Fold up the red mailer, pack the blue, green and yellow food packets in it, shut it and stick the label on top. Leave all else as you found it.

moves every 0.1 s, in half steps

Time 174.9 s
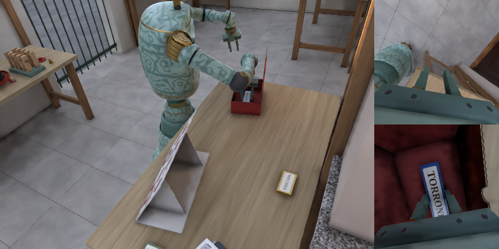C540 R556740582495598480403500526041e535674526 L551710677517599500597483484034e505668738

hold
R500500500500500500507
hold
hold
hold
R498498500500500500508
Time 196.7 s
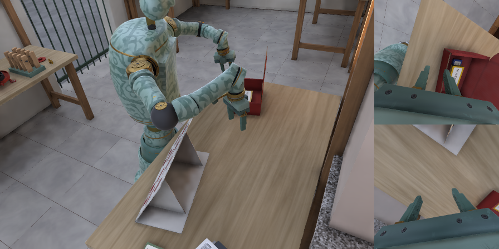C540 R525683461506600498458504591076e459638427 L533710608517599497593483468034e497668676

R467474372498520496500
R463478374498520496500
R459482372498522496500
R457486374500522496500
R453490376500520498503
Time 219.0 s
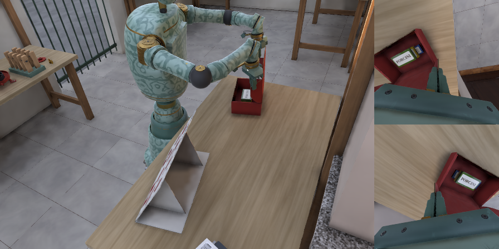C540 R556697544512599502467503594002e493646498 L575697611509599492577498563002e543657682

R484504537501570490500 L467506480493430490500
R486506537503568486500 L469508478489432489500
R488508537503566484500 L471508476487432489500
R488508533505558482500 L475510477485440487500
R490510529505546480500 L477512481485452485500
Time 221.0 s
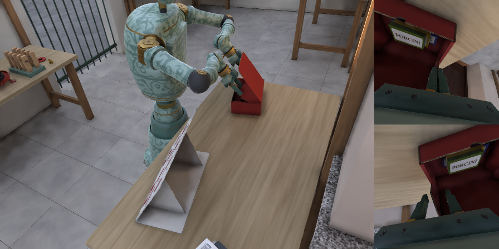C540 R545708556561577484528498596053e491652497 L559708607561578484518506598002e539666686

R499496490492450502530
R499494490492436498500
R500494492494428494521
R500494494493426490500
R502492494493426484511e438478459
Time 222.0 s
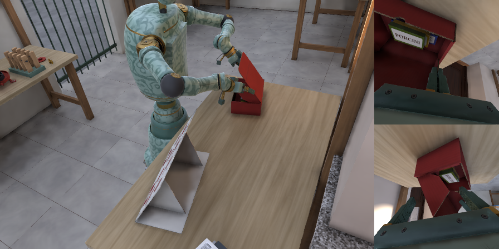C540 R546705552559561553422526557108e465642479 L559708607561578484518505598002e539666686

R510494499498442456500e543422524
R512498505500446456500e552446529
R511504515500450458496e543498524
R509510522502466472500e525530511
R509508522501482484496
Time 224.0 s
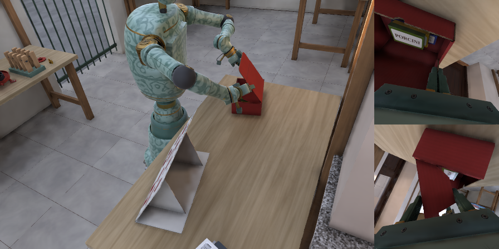C540 R551707557550542576420556522073e477638485 L559708607561578484519505598002e539666686

R500498502500500500496
hold
R500500500500500500496
hold
R500500500500500500496
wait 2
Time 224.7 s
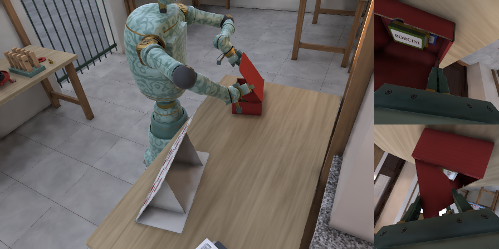C540 R551707557550542576420556522069e477638485 L559708607561578485518505598002e539666686

R500498500500502500505 L500500502502506500522
L498498504506512498500
R500498500500500500500 L486484507506512498500
L472464510504508500500
R498502500 L466446508502508500500
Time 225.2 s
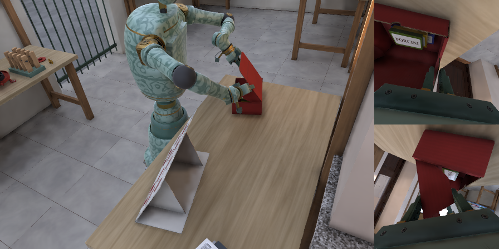C540 R551707557550542576420556522069e477637485 L556703609560578484526500597024e540664687

L468438506506512504500
L474436501517520511500
L480434495525528519504
L477432487531540522500
L475434479535554524505
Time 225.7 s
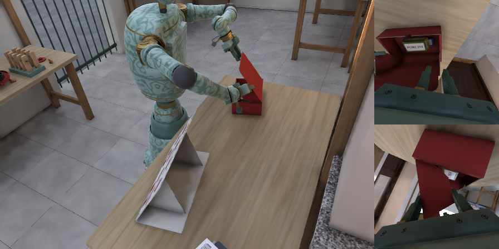C540 R551707557550542576420556522068e477638485 L549686607545588487551486585033e544649684

L480440471535560522500
L490446463533562522506
L499452454531566520500e507476440
L507458446525568521508e504492434
L515470439521568521500e502502428
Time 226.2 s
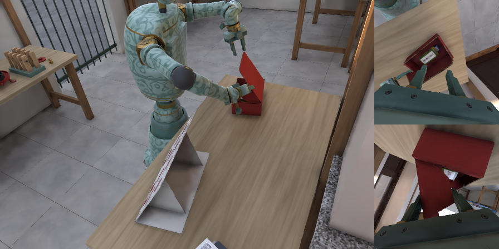C540 R551707557550541576420556523069e476638485 L548673596521598494592483536047e546638670

L523480441517568521508e498510426
L531488444513568521500e494514426
L537496442511566519504e490512422
R500500500 L545522447507554514500e488518431
L546544457505540510509e485532443
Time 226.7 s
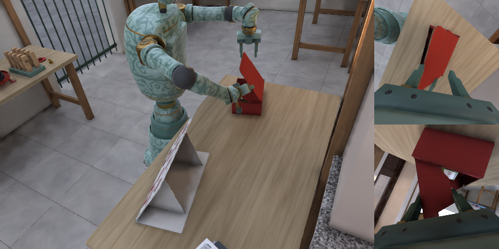C540 R551707557550541576420556522068e477638485 L557674581501600500598499480069e544641650

L521552479502522504500e490536472
L492548498500508500510
L478544507
L480548509500500498511
L490556507
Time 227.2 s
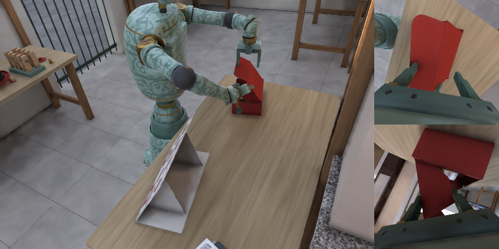C540 R551707557550541576421557522069e477638485 L555686580499600500596501473090e543649648

L500556504500500496497
L506554502
L508550500500498498484e490546499
L508544500500498500500
L508534502500500500486
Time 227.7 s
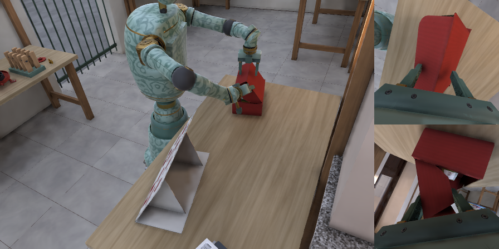C540 R551707557551541575421556523069e476639485 L556698579497600500596503473059e541660648

L504524502502500500500
L504516502500498498494
L502512502497498490500
L502510502495498484500
L500508502497498486500
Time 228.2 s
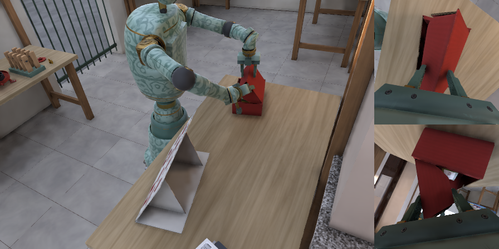C540 R551707557551541575421556523068e476639485 L557701579503600499596496473052e540662649

hold
L500504502500500498500
hold
hold
R498498502500498502510
R498498502500498502503
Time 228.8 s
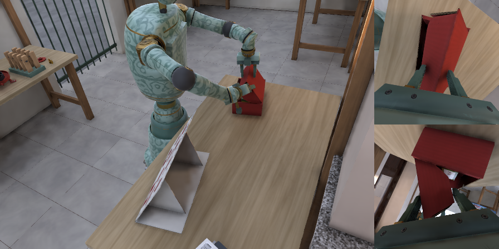C540 R551707557551541576421556523076e476639485 L557701579505600499596495473052e540663649

R496498500500498500517
R496496496500498500500e494498496
R491492486500498500511e488496493
R480484469e467488482
R472478460e455484476
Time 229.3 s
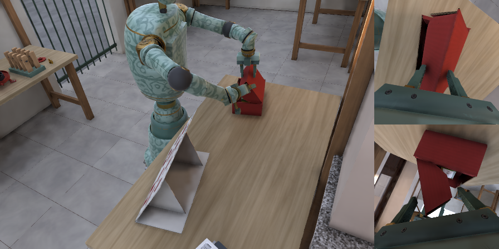C540 R548704553550541576420556522100e473637483 L557701579505600498596495473052e540663649

R478482471e467488484
R491494488e488496495
Re500498500
hold
hold
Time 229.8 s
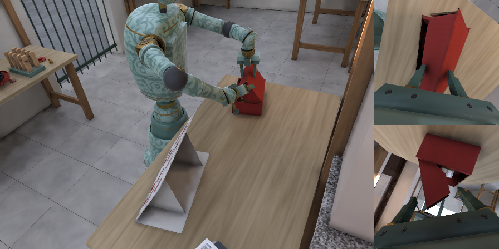C540 R546703550550541576420556522100e469636481 L557701579505600498596495473052e540663649

L496514504497500486500
L490526507492500472500
L486532507490500466500
L486532507490500464500
L484534507490500466500e481548525
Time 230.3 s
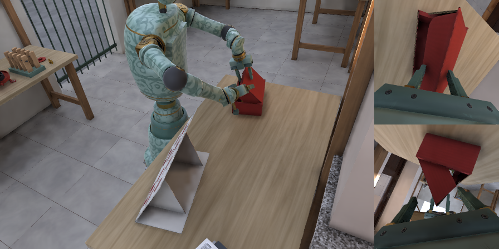C540 R546703550550541576420556522100e469636481 L554707580529595491591469473052e539670655

L484536507490500466500e479550523
L486536507490500466500
L488534505492498468500
L490530505492498472500
L492524502493500478500
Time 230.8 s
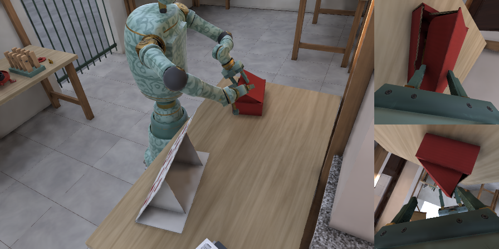C540 R546703550550541576420556522100e469636481 L551715581554582484579443477053e534681660

L494518502495500486500
L496512502498500492500
hold
L498502502500500498500
hold
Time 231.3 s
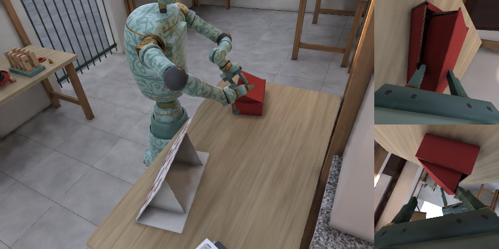C540 R546703550550541576420556522100e469636481 L550716581559579483576438478053e532683661

hold
L490502505505500522510
L480502507512500541522
L476498507515500547500
L476496507515500545505
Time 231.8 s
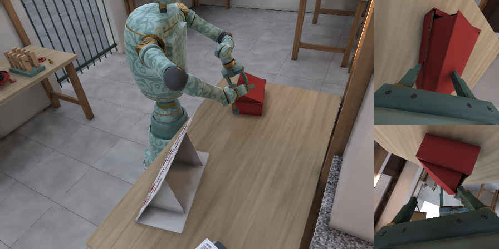C540 R546703550550541576420556522100e469636481 L546717583535593490589463474080e534681659

L478498507510500541500
L482502505508500532500
L486512503507500524500
L488520503505500516500
L490526503503500510500
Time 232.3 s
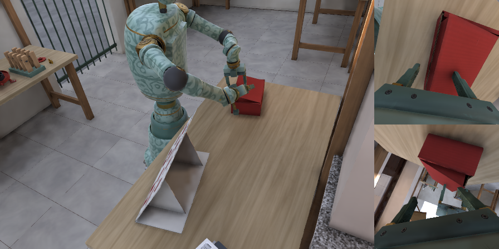C540 R546703550550541576420556522100e469636481 L543719584513599496595486472080e535678657

L492524502502500508500
L496520502
L496518500500500504500
L498516500500500502500
L498514500
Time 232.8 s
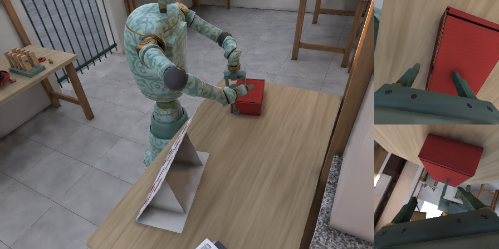C540 R546703550550541576420556522100e469636481 L542724584510599497595489472080e533681657

hold
hold
hold
L496482508500500500486
L493462514500500500473
